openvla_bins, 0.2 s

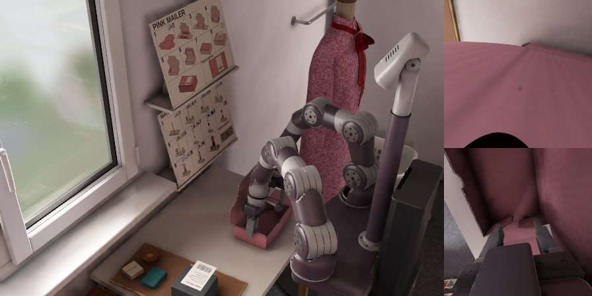R 210 206 2090, -7 88 47, -84 -31 45, 62. L 109 316 1947, -14 93 34, 49 -23 84, 12. Base. Camera 2151, 0 -83 -55

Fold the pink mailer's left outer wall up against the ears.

128 128 128 128 128 128 169 127 118 121 147 134 119 70 128 128 128
